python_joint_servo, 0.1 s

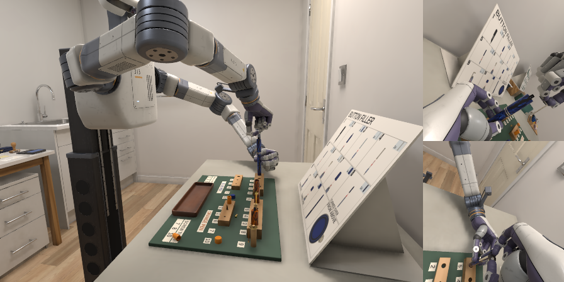R joints 100 28 -107 102 88 -40 13, 528 18 974, 0 0 -100, 46 89 0, 3, tips 18 33 107, 18 58 108, 6 44 64, -10 42 57, -22 41 52. L joints 68 35 -114 71 36 50 124, 546 36 887, -39 -92 0, -92 39 0, 9, tips 15 -35 125, 24 -58 125, 6 -59 124, -10 -43 56, -22 -41 51. Torso joints 695. Base. Camera 570 -825 1121, -22 96 -18, 97 22 -3
right.servo_j([1.740, 0.496, -1.863, 1.775, 1.536, -0.704, 0.226])
right.gripper.move(0.003)
right.move_thumb(0.018, 0.033, 0.107)
right.move_index(0.018, 0.058, 0.108)
right.move_middle(0.006, 0.044, 0.064)
right.move_ring(-0.010, 0.042, 0.057)
right.move_little(-0.022, 0.041, 0.052)
left.servo_j([1.183, 0.616, -1.983, 1.242, 0.628, 0.876, 2.157])
left.gripper.move(0.009)
left.move_thumb(0.015, -0.035, 0.125)
left.move_index(0.024, -0.058, 0.125)
left.move_middle(0.006, -0.059, 0.124)
left.move_ring(-0.010, -0.043, 0.056)
left.move_little(-0.022, -0.041, 0.051)
torso.move(0.695)
base.move(0.000, 0.000, 0.000)

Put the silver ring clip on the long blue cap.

right.servo_j([1.737, 0.458, -1.870, 1.763, 1.505, -0.689, 0.287])
right.gripper.move(0.000)
right.move_thumb(0.018, 0.036, 0.105)
right.move_index(0.019, 0.053, 0.106)
right.move_little(-0.022, 0.042, 0.053)
left.servo_j([1.183, 0.617, -1.983, 1.244, 0.628, 0.874, 2.156])
left.gripper.move(0.000)
left.move_thumb(0.018, -0.057, 0.117)
left.move_index(0.021, -0.045, 0.120)
left.move_middle(0.005, -0.050, 0.120)
left.move_ring(-0.011, -0.042, 0.056)
left.move_little(-0.021, -0.041, 0.052)
